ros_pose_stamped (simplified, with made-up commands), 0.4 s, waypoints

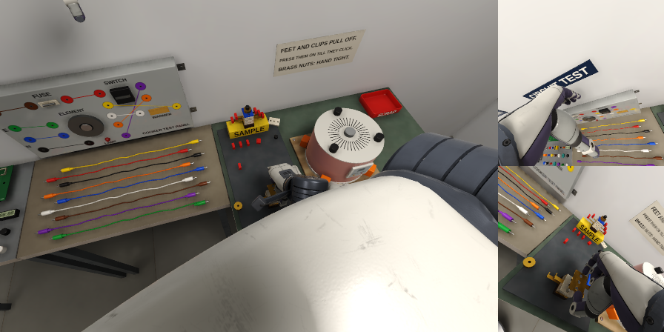R 299 -265 873, -1 0 -100, 95 -31 0, 23, tips 17 21 107, 17 73 107, 7 45 63, -10 43 56, -22 42 51. L 624 -35 1322, 0 0 -100, -100 0 0, 96, tips 15 12 123, 21 -106 124, 4 -106 125, -13 -107 122, -28 -104 102. Base. Head -34 60. Camera 105 -37 1523, 41 -28 -87, -56 -83 0
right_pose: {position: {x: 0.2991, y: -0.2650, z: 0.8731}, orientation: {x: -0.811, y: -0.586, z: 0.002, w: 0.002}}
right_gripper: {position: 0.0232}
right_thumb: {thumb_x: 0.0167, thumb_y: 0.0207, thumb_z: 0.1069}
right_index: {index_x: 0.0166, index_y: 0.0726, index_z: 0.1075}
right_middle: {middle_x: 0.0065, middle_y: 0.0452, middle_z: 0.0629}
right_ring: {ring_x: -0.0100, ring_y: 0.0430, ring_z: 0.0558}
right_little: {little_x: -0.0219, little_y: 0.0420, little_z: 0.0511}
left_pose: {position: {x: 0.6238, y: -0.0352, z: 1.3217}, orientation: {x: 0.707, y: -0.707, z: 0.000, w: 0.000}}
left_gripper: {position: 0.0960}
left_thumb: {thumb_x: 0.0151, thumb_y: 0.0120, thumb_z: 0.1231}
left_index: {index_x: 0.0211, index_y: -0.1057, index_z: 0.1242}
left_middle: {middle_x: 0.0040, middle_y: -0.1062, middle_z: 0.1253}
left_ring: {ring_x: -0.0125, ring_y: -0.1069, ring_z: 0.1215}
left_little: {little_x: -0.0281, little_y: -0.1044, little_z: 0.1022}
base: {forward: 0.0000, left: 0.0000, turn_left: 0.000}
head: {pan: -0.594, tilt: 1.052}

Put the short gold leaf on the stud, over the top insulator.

right_pose: {position: {x: 0.3008, y: -0.2635, z: 0.8665}, orientation: {x: -0.811, y: -0.586, z: -0.004, w: -0.001}}
right_gripper: {position: 0.0081}
right_thumb: {thumb_x: 0.0174, thumb_y: 0.0349, thumb_z: 0.1022}
right_index: {index_x: 0.0187, index_y: 0.0582, index_z: 0.1019}
right_middle: {middle_x: 0.0066, middle_y: 0.0445, middle_z: 0.0627}
right_ring: {ring_x: -0.0101, ring_y: 0.0432, ring_z: 0.0556}
right_little: {little_x: -0.0215, little_y: 0.0420, little_z: 0.0512}
left_pose: {position: {x: 0.6238, y: -0.0352, z: 1.3216}, orientation: {x: 0.707, y: -0.707, z: 0.000, w: 0.000}}
head: {pan: -0.596, tilt: 1.050}
